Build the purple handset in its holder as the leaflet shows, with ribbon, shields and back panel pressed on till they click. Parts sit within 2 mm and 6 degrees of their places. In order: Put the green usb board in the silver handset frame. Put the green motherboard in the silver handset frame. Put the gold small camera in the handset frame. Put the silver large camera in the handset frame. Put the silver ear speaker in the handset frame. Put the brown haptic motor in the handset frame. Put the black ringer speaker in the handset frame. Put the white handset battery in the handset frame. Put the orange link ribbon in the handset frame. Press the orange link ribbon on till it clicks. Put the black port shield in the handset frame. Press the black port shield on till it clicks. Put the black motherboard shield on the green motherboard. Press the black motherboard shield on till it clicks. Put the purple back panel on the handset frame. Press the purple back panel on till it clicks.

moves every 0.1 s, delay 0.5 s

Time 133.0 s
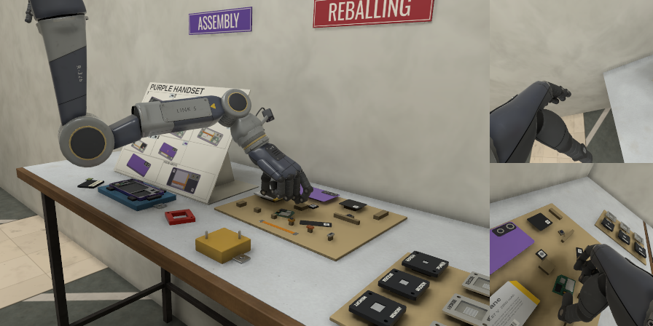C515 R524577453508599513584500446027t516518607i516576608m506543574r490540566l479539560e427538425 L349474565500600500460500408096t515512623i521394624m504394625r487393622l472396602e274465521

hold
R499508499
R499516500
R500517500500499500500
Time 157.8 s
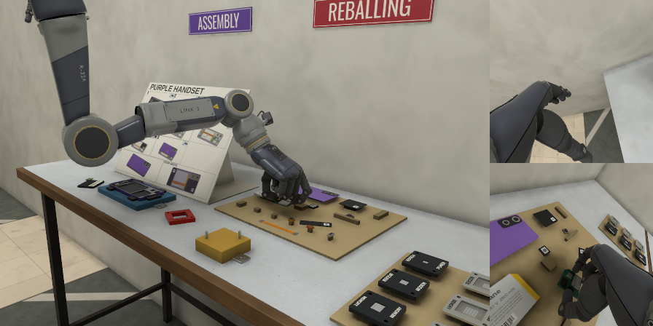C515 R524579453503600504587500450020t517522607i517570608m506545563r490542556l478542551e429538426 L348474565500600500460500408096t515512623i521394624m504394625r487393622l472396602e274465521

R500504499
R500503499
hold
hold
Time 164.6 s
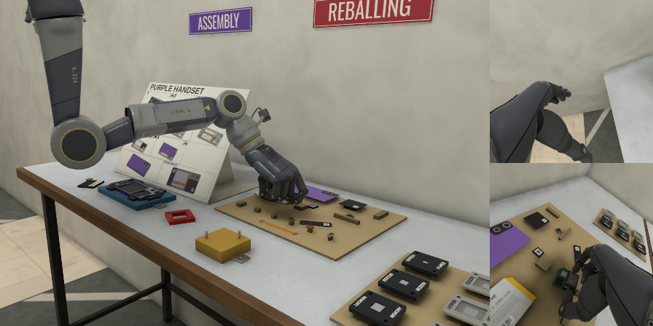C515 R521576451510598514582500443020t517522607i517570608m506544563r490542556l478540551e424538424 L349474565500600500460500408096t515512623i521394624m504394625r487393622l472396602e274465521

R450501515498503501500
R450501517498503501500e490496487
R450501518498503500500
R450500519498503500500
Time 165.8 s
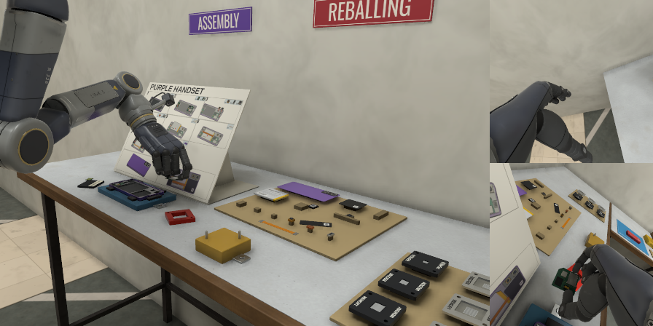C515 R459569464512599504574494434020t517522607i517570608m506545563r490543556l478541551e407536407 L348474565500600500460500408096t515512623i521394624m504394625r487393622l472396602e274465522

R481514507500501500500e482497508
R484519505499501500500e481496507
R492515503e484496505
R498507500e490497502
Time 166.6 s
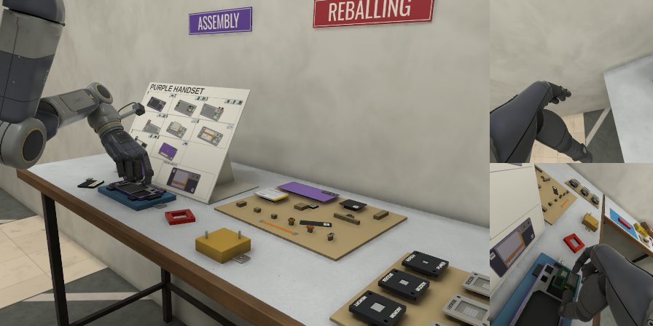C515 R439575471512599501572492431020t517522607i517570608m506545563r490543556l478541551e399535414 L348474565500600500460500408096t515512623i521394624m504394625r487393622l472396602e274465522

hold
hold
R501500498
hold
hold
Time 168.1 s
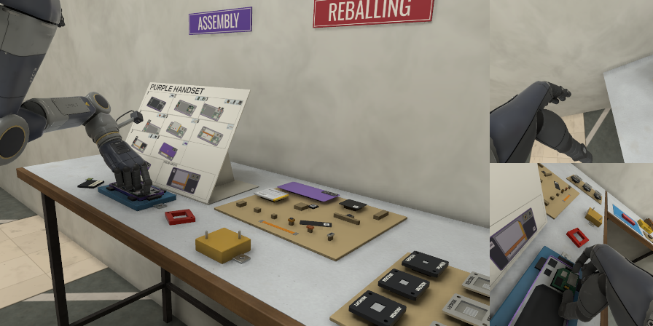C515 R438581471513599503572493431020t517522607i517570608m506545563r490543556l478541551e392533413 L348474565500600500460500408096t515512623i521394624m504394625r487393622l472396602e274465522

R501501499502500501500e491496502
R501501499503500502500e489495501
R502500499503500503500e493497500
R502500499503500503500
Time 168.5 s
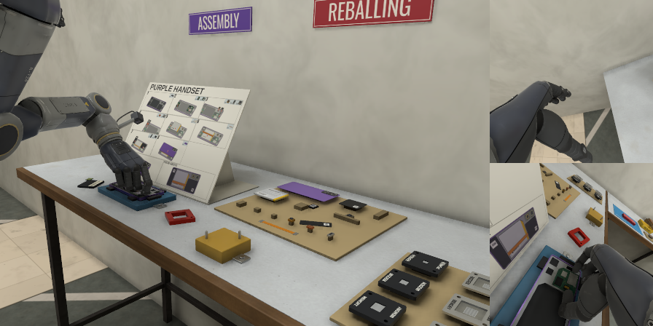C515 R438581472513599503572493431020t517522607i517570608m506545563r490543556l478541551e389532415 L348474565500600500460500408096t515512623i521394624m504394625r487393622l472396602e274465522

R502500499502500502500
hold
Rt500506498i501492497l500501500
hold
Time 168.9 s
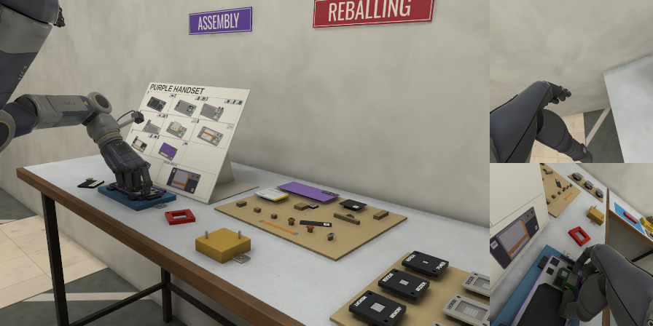C515 R437581472511599505571495430020t516522607i517570608m506545563r490543556l478541551e385530415 L348474565500600500460500408096t515512623i521394624m504394625r487393622l472396602e274465522

Rt500505499i501494498
Rt500502499i500498499l500499500
Rt500499500i500501500
Rt500497500i500502500
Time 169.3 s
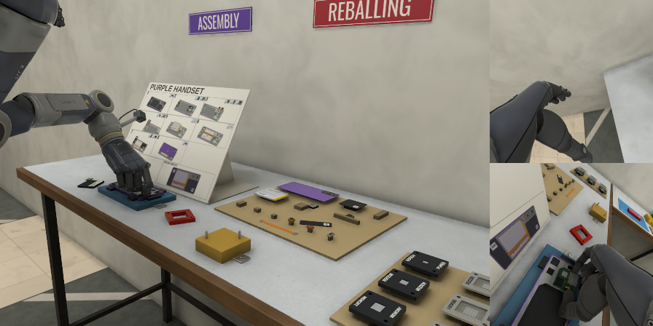C515 R438581472508599508572499430020t516522607i517570608m506545563r490543556l478541551e384530415 L348474565500600500460500408096t515512623i521394624m504394625r487393622l472396602e274465522

Rt500496500i500504500
Ri499505500m500499502r500499501l501500501
Rm500499505r500499502l501498503
R500500498i499503500m500499505
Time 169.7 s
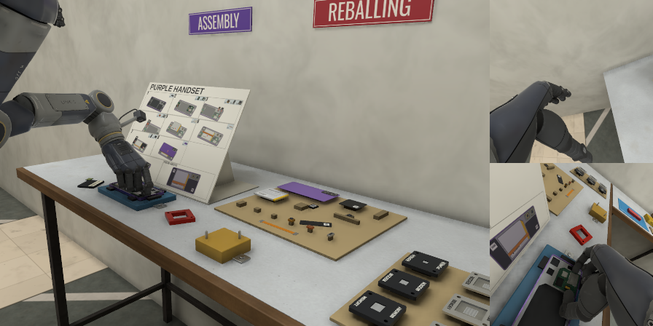C515 R438581472508599508571499430020t516522607i517570608m506545563r490543556l478542551e384530415 L348474565500600500460500408096t515512623i521394624m504394625r487393622l472396602e274465522

Rm500500504r500499502
R501499498i499503500l500500501
R501496498i499504500r500500502l500500501
R501491498501500499500r500500502
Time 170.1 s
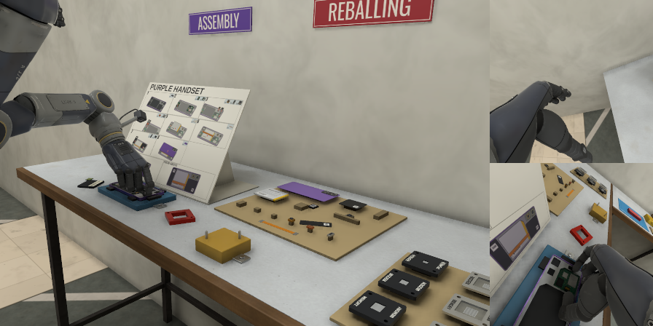C515 R438581473508599508571499430024t515519607i517572608m506545563r490543556l477541551e384530415 L348474566500600500460500408096t515512623i521394624m504394625r487393622l472396602e274465522

R499487499503500499500i500500499m500500503r500500503l501500502
R499484499504500498500i500498500m500500504r499500503
R500483498503500497500m500500504r499500503e491494497
R500489498502500498500m500500503l500500502e491495500
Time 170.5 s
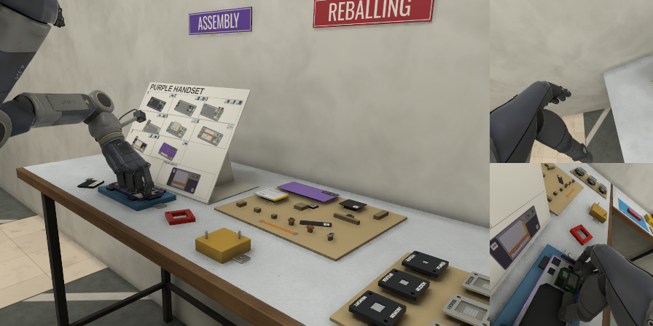C515 R438581473508599508572499430025t516518607i516573608m506544568r490542558l478539553e384530415 L348474566500600500460500408096t515512623i521394624m504394625r487393622l472396602e274465522

Rt501500500r500500502
R501500499r500500502l500500502
Rm500500501l501500502
Rr500499501
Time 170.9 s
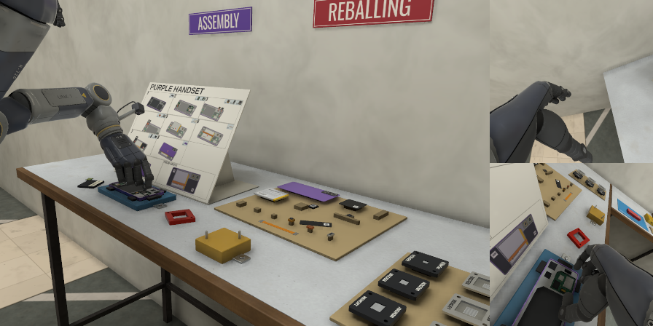C515 R438576473510599511571500430027t515518607i516576607m506544571r490542561l479539555e383529413 L348474565500600500460500408096t515512623i521394624m504394625r487393622l472396602e274465522

Rr500499501
R507496496t501508500i501491500r500499501l500500501
R518488492t500504500i500498500
R531487486t500504499i501497499m500500498r500500499l500500499
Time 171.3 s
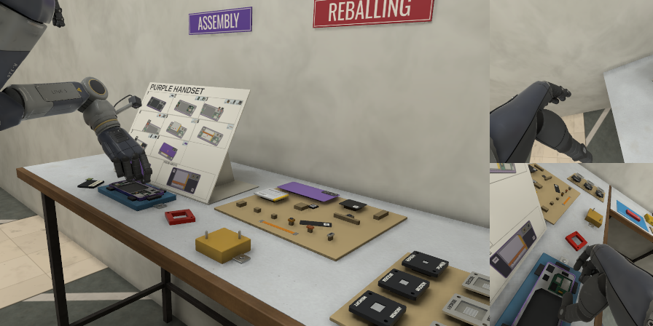C515 R438573472512598513571500430026t516518607i516575608m506544574r490542564l478539557e380528413 L348474565500600500460500408096t515512623i521394624m504394625r487393622l472396602e274465522

R543492482500501500500t500503500i501495500m499500500r500500501l501500500
R549497480t501506500i501495500m500500501
R551499479t500502500i500495500m500500501l500500501
R551499478t500502500
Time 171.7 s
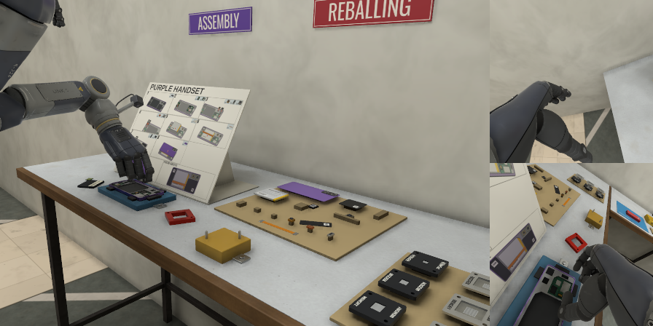C515 R440572472512598513571500430021t517522607i517571608m506544574r490541565l479539559e381528413 L348474565500600500460500408096t515512623i521394624m504394625r487393622l472396602e274465522

R550500478t500501500
R550500479t500502500i500499500
R550500479t500500499i500497499r500500499l501500499
R550500479500501499500t500501499i500499500l501500500
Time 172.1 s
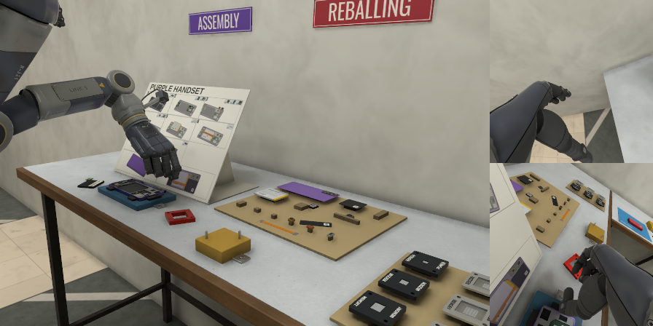C515 R456569465512599512571500429015t517526607i518567608m506544574r490541566l479539559e385530414 L348474565500600500460500408096t515512623i521394624m504394625r487393622l472396602e274465522

R550500479t500502499i500498499l500500499
R550500478t501501500i500501500l500501500
R550499479
R549500479500501500500i500501501r500500501l500500501
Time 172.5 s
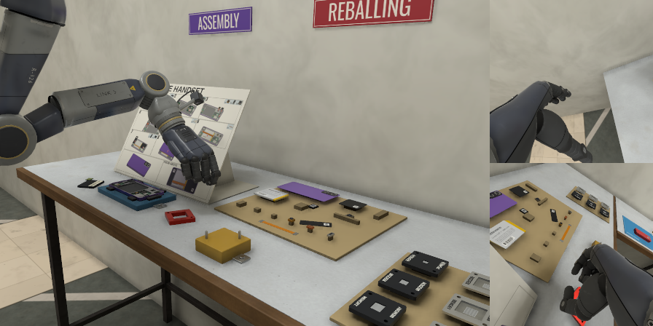C515 R481569455512599512571500429011t517528607i517565608m506544574r490541566l478539560e394534418 L348474565500600500460500408096t515512623i521394624m504394625r487393622l472396602e274465522

R548502479
R541506482e534497493
R532511487
R519512491
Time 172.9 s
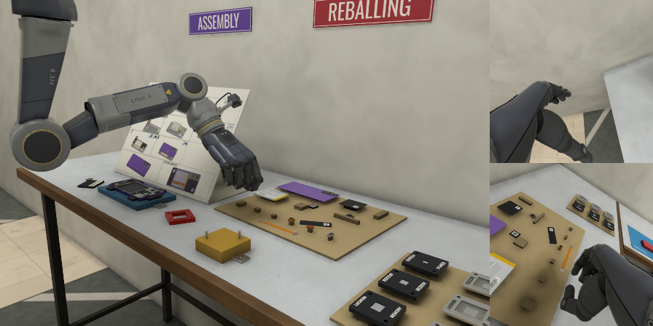C515 R503569446512599512570500429009t517530606i518564607m506544574r490541566l479539559e409538420 L348474565500600500460500408096t515512623i521394624m504394625r487393622l472396602e274465522

R507509496
R501504499
R499501500
hold
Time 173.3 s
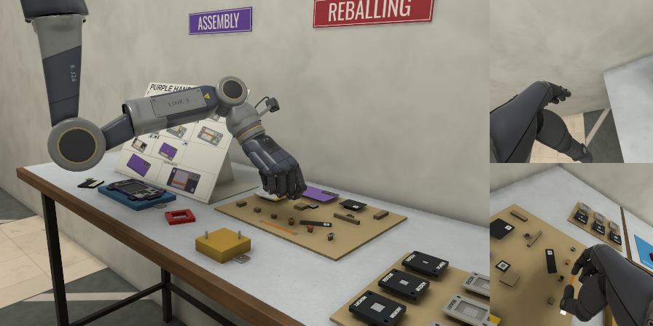C515 R523571438512599512570500428010t518529606i518565608m506544574r490541566l478539560e426538418 L349474565500600500460500408096t515512623i521394624m504394625r487393622l472396602e274465522

hold
hold
hold
hold
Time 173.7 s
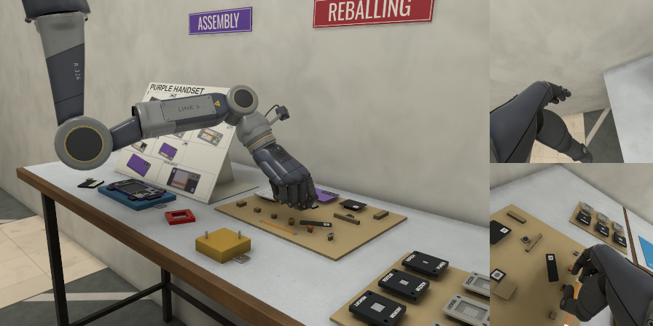C515 R526575437512599512570500428010t518529606i518565608m506544574r490541566l478539560e430537417 L349474565500600500460500408096t515512623i521394624m504394625r487393622l472396602e274465521

hold
R499500499
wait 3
R499507499
R499515499500499500500
R499516498
R499513498
R499509499
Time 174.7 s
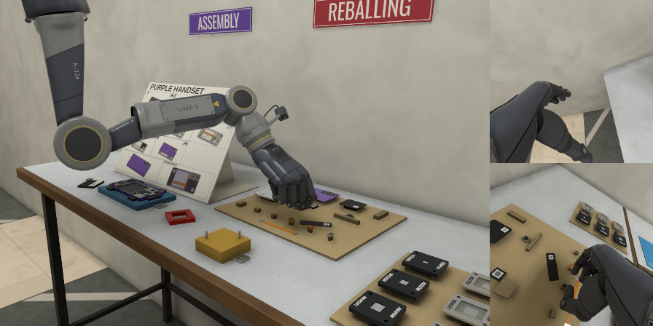C515 R526575437512599512570500428010t518529606i518565608m506544574r490541566l478539560e430538417 L349474565500600500460500408096t515512623i521394624m504394625r487393622l472396602e274465521

R500504499
R500501499
hold
Rt499504500i500495500
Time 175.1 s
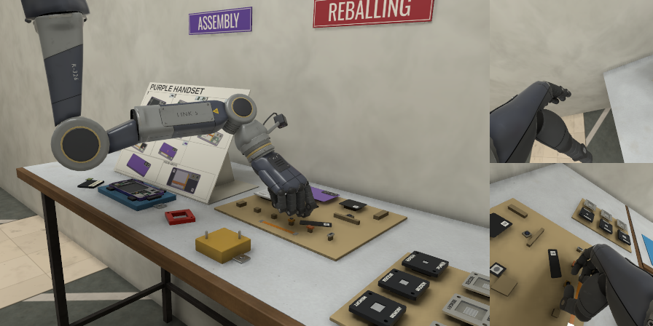C515 R526580437512599512570500429010t518529606i518565608m506544574r490541566l478539560e428538417 L349474565500600500460500408096t515512623i521394624m504394625r487393622l472396602e274465521

hold
Rt500504500i501495500
Ri501494499
Rt501502500i501495500
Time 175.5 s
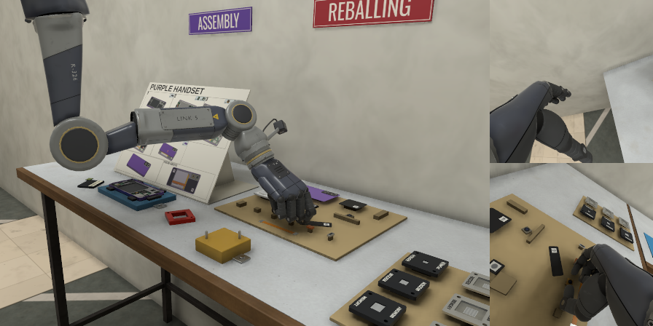C515 R526582436512599512570500429010t518529606i518565608m506544574r490541566l478539560e428538417 L349474565500600500460500408096t515512623i521394624m504394625r487393622l472396602e274465521

Rt500502500i500495500
Rt500503500i500495500
Rt500499500i500499499
Rt500502498i501497497m500500498r500500498l501500498
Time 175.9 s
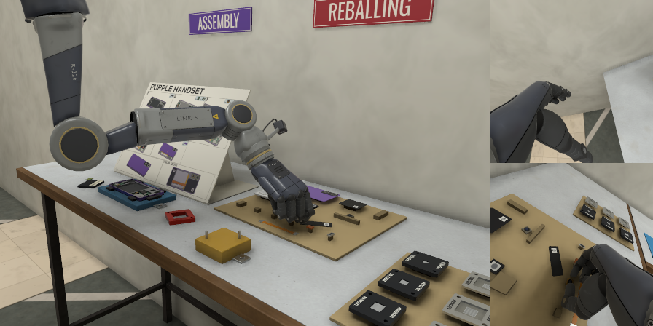C515 R526582436512599512570500429004t517533606i518560608m506544574r490541566l478539560e428538417 L349474565500600500460500408096t515512623i521394624m504394625r487393622l472396602e274465521

Rt500503497i501496496m500500497r500500497
Ri501496498m500500497l501501497
R500499500t501505497i501495498m500500497r500500497l501501497
R500497500m500500497r500500497
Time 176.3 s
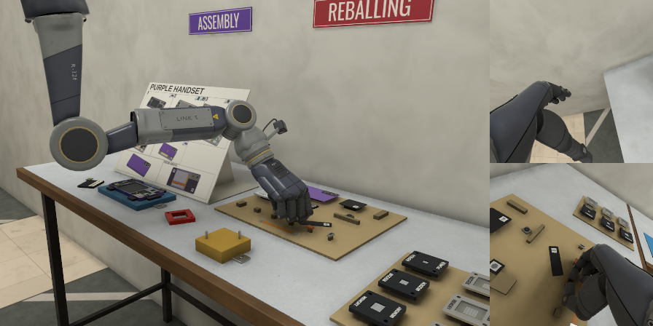C515 R526582436512599512570500429000t518534607i518556609m506544574r490541566l478539560e428538417 L349474565500600500460500408096t515512623i521394624m504394625r487393622l472396602e274465521

R500495499t500505498m500500497l500500498
R500493499m500500497r500500497l500500498
R499490499
R499489499m500500497r500501497l500501498
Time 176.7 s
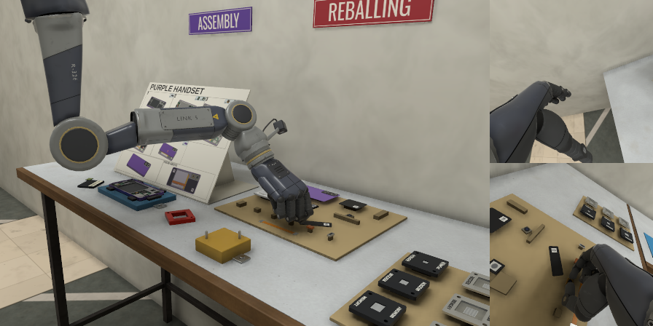C515 R526582436512599512570500429001t518534606i519556608m506544571r490541564l479539557e428538417 L349474565500600500460500408096t515512623i521394624m504394625r487393622l472396602e274465522

R500489499
R500490499m500500497r500501497l500501498
R500494499
hold
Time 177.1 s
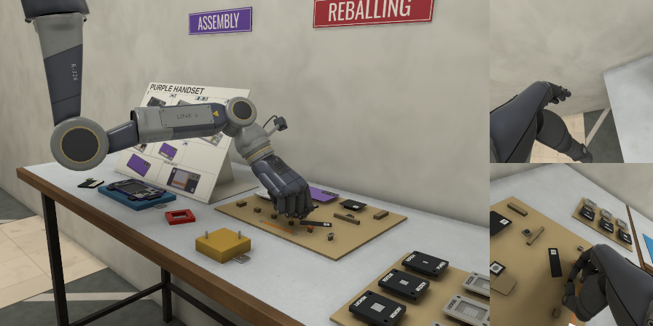C515 R526580437512599512570500429001t518534606i519556608m506544568r490541560l479540555e428538417 L349474565500600500460500408096t515512623i521394624m504394625r487393622l472396602e274465521

Rm500501499r500501499l500501499
hold
hold
hold
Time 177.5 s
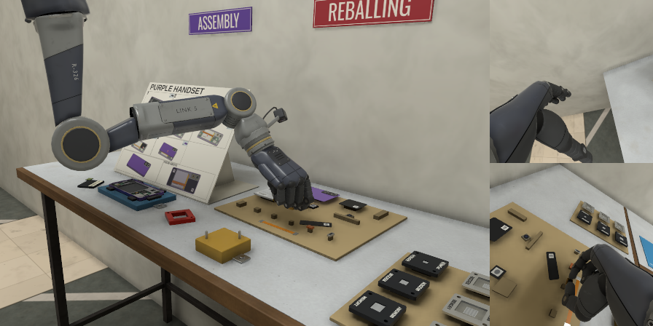C515 R526576437512599512570500429001t518534606i519556608m506544564r490541558l478541552e429538417 L349474565500600500460500408096t515512623i521394624m504394625r487393622l472396602e274465521

Re496501508
hold
Re495501510
R500499498
Re496500509
hold
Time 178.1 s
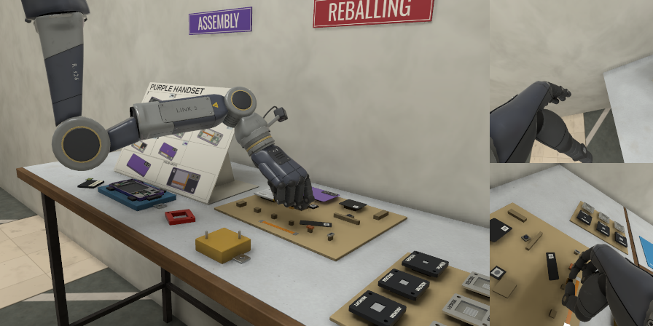C515 R526575436512599512570500429001t518534606i519556608m506545563r490542556l478542551e429538417 L349474565500600500460500408096t515512623i521394624m504394625r487393622l472396602e274465521

Re496500509
hold
Re497500509
hold
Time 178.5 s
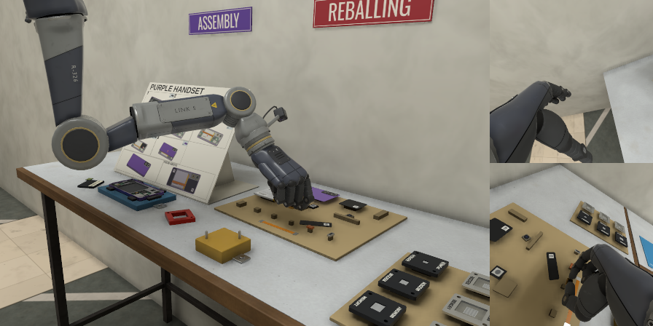C515 R526575437512599512570500429001t518534606i519556608m506545563r490542556l478542551e427538421 L349474565500600500460500408096t515512623i521394624m504394625r487393622l472396602e274465522

Re497500509
Re497500511
Re497500511
Re497499510
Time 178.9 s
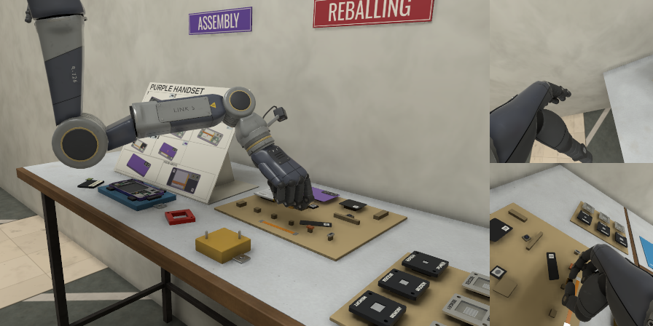C515 R526575437512599512570500429001t518534606i519556608m506545563r490542556l478542551e426538425 L349474565500600500460500408096t515512623i521394624m504394625r487393622l472396602e274465521

Re497498511
Re497498512
R500500499e497498514
Re497498515
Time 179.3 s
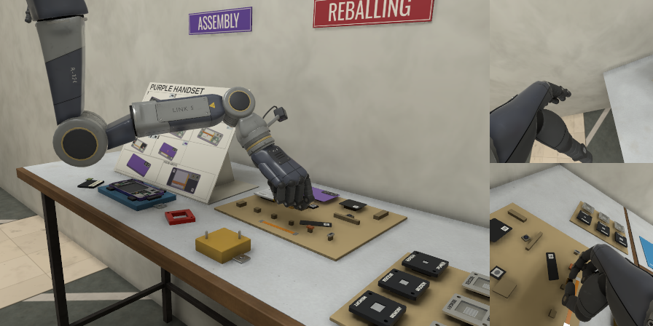C515 R526575437512599512570500429001t518534606i519556608m506545563r490542556l478542551e425538429 L349474565500600500460500408096t515512623i521394624m504394625r487393622l472396602e274465521

Re497497517
R500499499500500499500e497496519
Re497494522
Re499492525
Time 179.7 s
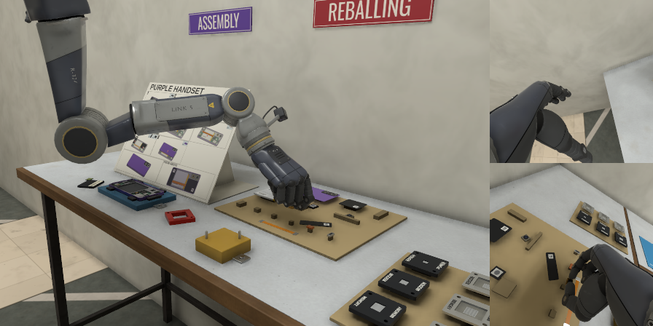C515 R526575437512599512570500429001t518534606i519556608m506545563r490542556l478542551e424537434 L349474565500600500460500408096t515512623i521394624m504394625r487393622l472396602e274465521

Re500490527
R500500499e501488530
Re502486532
R499499499e502485530
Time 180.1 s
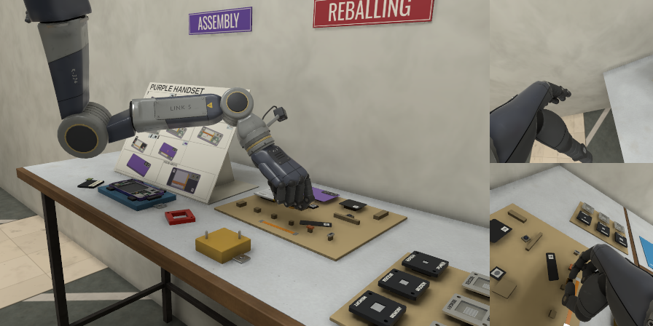C515 R526575437513598512571500429001t518534606i519556608m506545563r490542556l478542551e422536441 L349474565500600500460500408096t515512623i521394624m504394625r487393622l472396602e274465521

R490491502500500501500e495491516
R479482508499501503500e485497504
R466483513499501504500e474500499
R457489517499501505500
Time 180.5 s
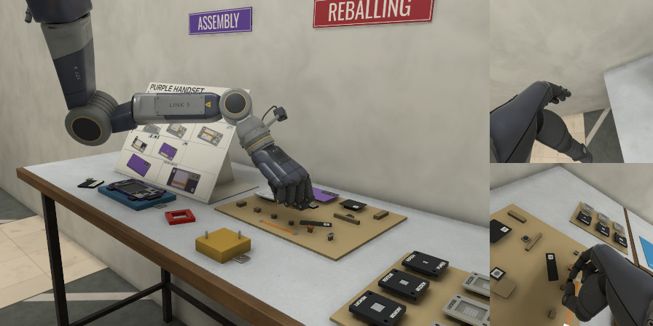C515 R526575437513598513570500429001t518534606i519556608m506545563r490542556l478542551e422532452 L348474565500600500460500408096t515512623i521394624m504394625r487393622l472396602e274465521

R452495519499502505500
R450499520500502506500
R451500521500501506500
R452500522499501506500
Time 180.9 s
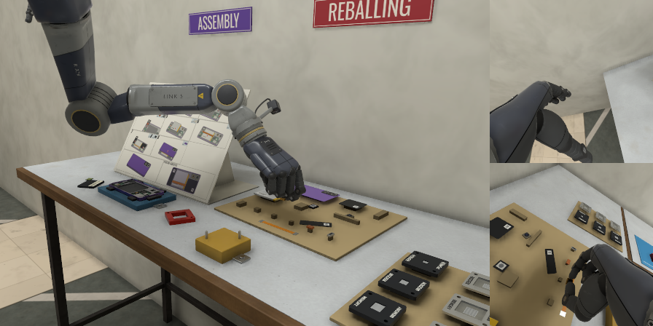C515 R519570439510599512570501429001t518534606i519556608m506545563r490542556l478542551e419528460 L349474565500600500460500408096t515512623i521394624m504394625r487393622l472396602e274465521

R452500523499502506500
R453500525500502506500
R454500527500502506500
R455500528500502506500
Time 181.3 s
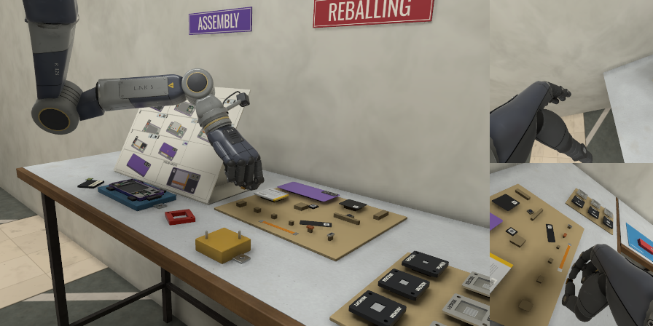C515 R498569448503599511568505427001t518534606i519556608m506545563r490542556l478542551e402527458 L348474565500600500460500408096t515512623i521394624m504394625r487393622l472396602e274465521

R455501527499501506500
R456501527499501506500
R457505527500501506500
R460510525500501506500
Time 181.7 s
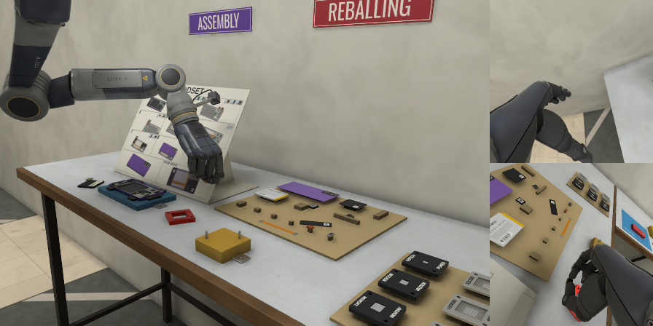C515 R477568459496599510566510426001t518534606i519556608m506545563r490542556l478542551e386520458 L348474565500600500460500408096t515512623i521394624m504394625r487393622l472396602e274465522

R469517519500501505500
R479521513501501504500
R490516505
R498509500t501505498r499501499
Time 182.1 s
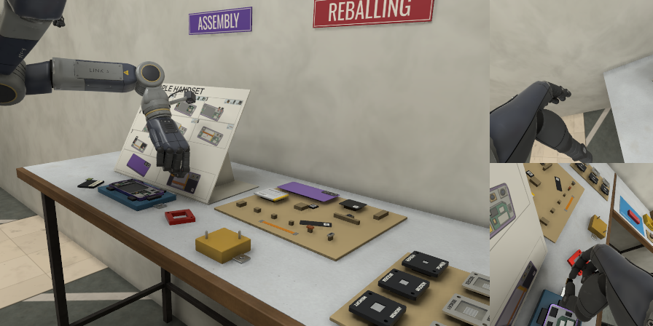C515 R457569471488599509563514424001t518534606i519556608m506545563r490542556l478542551e374512457 L348474565500600500460500408096t515512623i521394624m504394625r487393622l472396602e274465522

R500504499
hold
hold
R501503499501496501500
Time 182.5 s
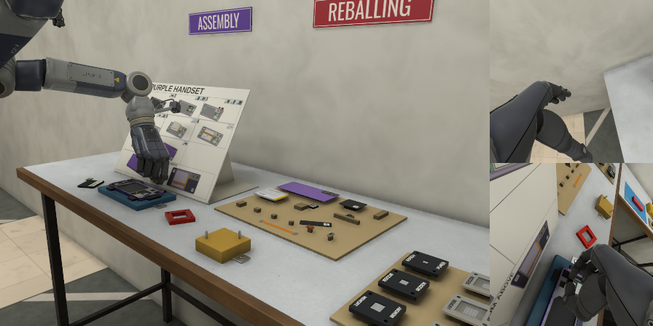C515 R444576479482598509561519423001t518534606i519556608m506545563r490542556l478542551e369508456 L348474565500600500460500408096t515512623i521394624m504394625r487393622l472396602e274465522

R501507500501492501500e499502497
R501506500501493501500
R500504499
hold
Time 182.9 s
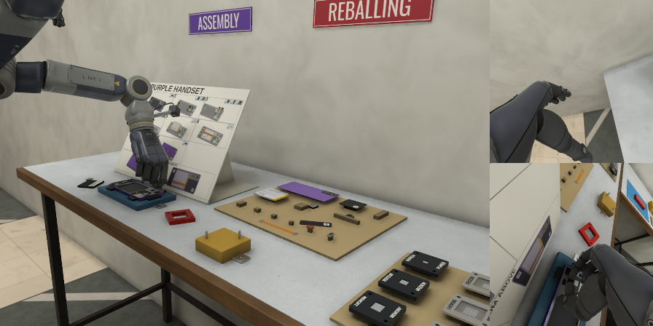C515 R444578479482598509561519423001t518534607i519556608m506545563r489543556l478542551e369509456 L348474565500600500460500408096t515512623i521394624m504394625r487393622l472396602e274465522

hold
R502500497
R503500497500500499500
R502500498498500494500
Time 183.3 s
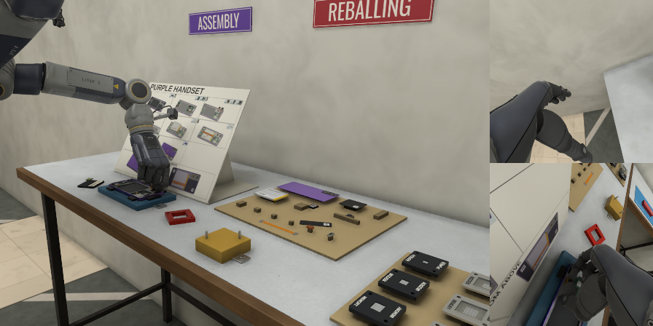C515 R444580480480598509567520429001t518534607i519555608m506545563r489543556l478542551e369509455 L348474565500600500460500408096t515512623i521394624m504394625r487393622l472396602e274465522

R500501499495499490500
R498501500494499488500
R498501500494499489500
R499501500496499493500
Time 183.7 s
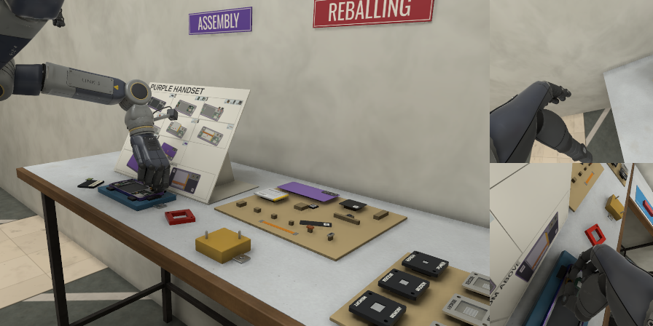C515 R444580479480597509567521429001t518534607i519555608m506545563r489543556l478542551e369510454 L348474565500600500460500408096t515512623i521394624m504394625r487393622l472396602e274465522

R501500501499500497500
R501500500504500496500
R500501498508500494500
R499501497509500492500
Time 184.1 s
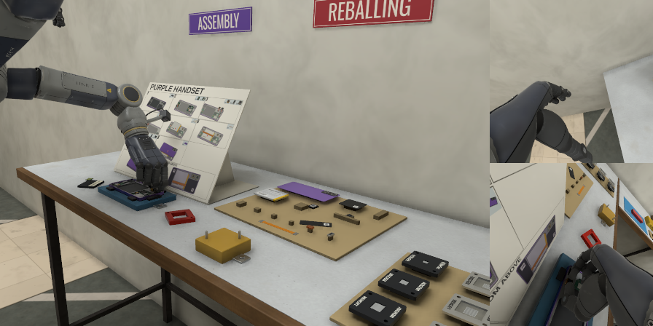C515 R445581479492600503570507429001t518534607i519555608m506545563r489543556l478542551e368511450 L348474565500600500460500408096t515512623i521394624m504394625r487393622l472396602e274465522

R498501497508500492500
R499501498505500495500
hold
R501500499
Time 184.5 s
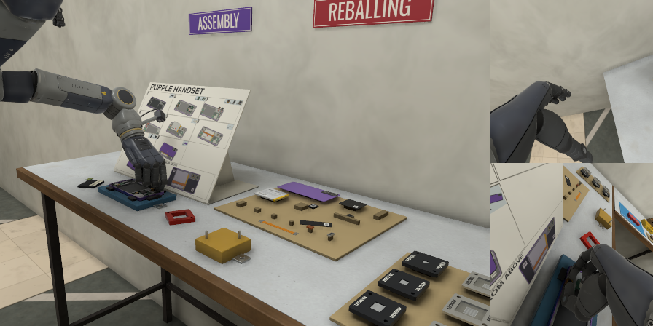C515 R445581479501600501570500429001t518534607i519555608m506545563r489543556l478542551e367513446 L348474566500600500460500408096t515512623i521394624m504394625r487393622l472396602e274465522

hold
hold
hold
hold
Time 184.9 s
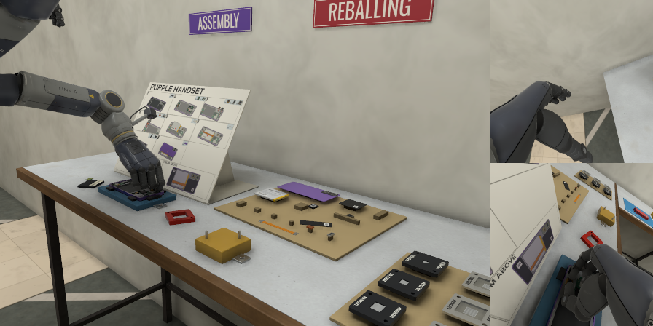C515 R444581479512598513571501429001t518534607i519555608m506545563r489543556l478542551e365513438 L348474565500600500460500408096t515512623i521394624m504394625r487393622l472396602e274465522

R501501498t501506496i500497498
hold
hold
hold
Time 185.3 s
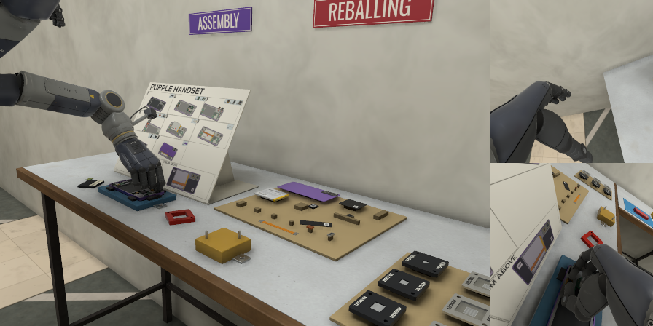C515 R444581479512599513571501429001t518534607i519555608m506545563r489543556l478542551e365513438 L348474566500600500460500408096t515512623i521394624m504394625r487393622l472396602e274465522

Rt500503499i500498499
Rt500500501i500499500
Rt500498500i500502500
Rt500497500i499503500
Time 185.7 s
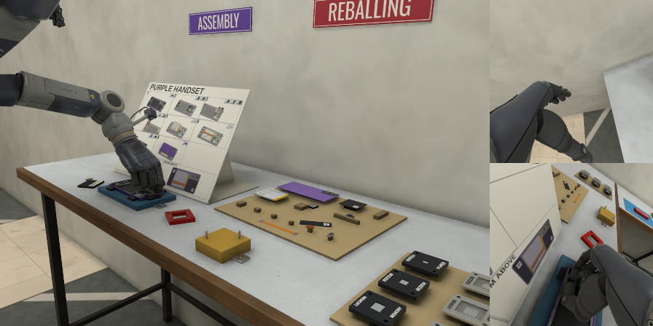C515 R444582479511599513571501429001t518534606i519556608m506545563r489543556l478542551e365513437 L348474565500600500460500408096t515512623i521394624m504394625r487393622l472396602e274465522

Rt500496500i499505500
Rt500497500i499506500m500499502r500499502l500499501
Rt500499500m500499506r500498504l501498503
Rm500499507r500499503l500499502
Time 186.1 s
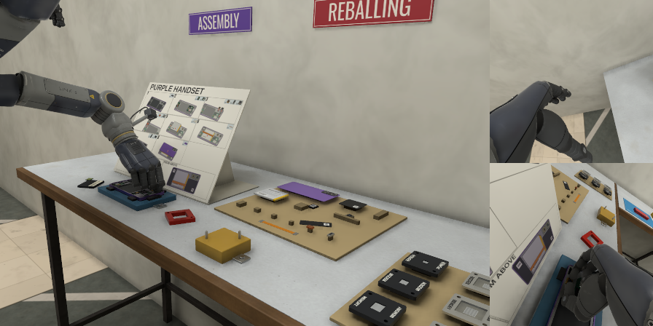C515 R444582479512599513571501429001t518534607i519555608m506545563r489543556l478542551e365514437 L348474565500600500460500408096t515512623i521394624m504394625r487393622l472396602e274465522

R500499499t499501500m500500506r500499506l501498505
R500497499m500500505
R500493498m500500502r500499505l500500503
R499488497m500500502l500500502
